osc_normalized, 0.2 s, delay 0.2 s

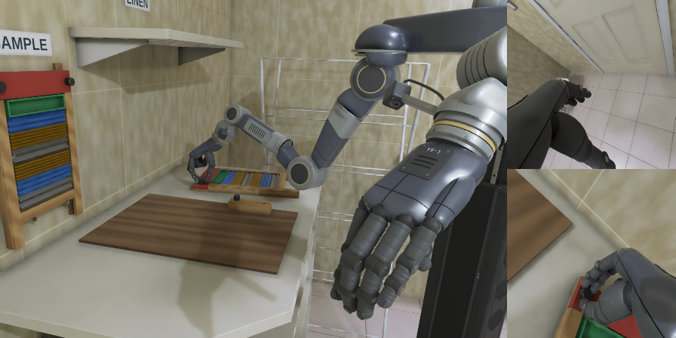R 338 -660 43, 0 0 -100, 79 -62 0, 14, tips 15 30 124, 24 59 126, 6 58 125, -10 41 62, -21 39 56. L 522 218 221, 0 0 -100, -100 0 0, 96, tips 15 12 123, 21 -106 124, 4 -106 125, -13 -107 122, -28 -104 102. Base. Camera 817 430 426, -51 -81 -28, -85 52 4

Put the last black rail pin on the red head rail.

[-0.008, 0.090, 0.138, 0.000, 0.000, 0.000, 0.27, -0.001, -0.026, 0.000, 0.003, 0.062, 0.000, 0.000, 0.053, 0.000, 0.000, 0.000, 0.012, -0.002, 0.000, 0.012, 0.000, 0.000, 0.000, 0.000, 0.000, 0.000, -1.00, 0.000, 0.000, 0.000, 0.000, 0.000, 0.000, 0.000, 0.000, 0.000, 0.000, 0.000, 0.000, 0.000, 0.000, 0.000, 0.000, 0.000, 0.000]
